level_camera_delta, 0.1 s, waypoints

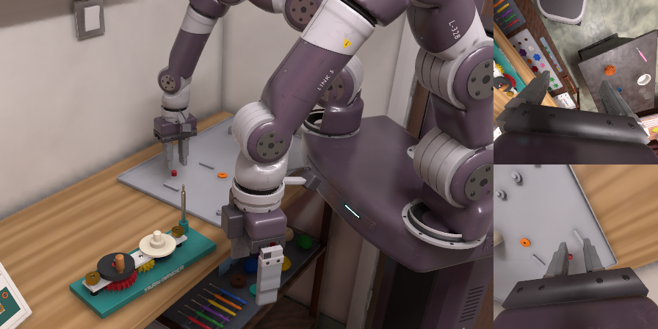R -149 652 1177, -1 100 1, -83 0 -55, 30. L 33 510 600, 0 100 0, 36 0 -93, 94. Base. Camera 743, 2 48 87, 100 -5 0

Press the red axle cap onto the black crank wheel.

R493521531500490499500 L500500500 B500500500
